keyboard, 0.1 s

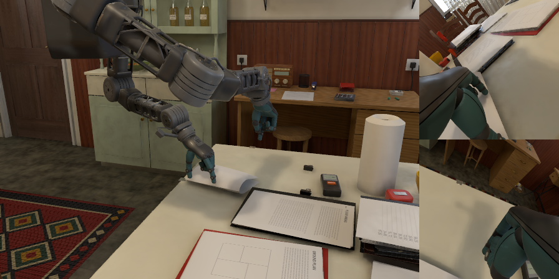R 172 393 1200, -9 99 -14, 61 17 77, 0, tips 21 44 80, 17 47 124, 6 44 74, -10 40 66. L -30 506 1119, 7 100 -4, -81 8 59, 58, tips 16 3 124, 15 -96 125, 6 -44 74, -10 -40 66. Base. Camera 539, 0 32 95, 100 1 0

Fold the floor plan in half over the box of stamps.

L> r2 w1
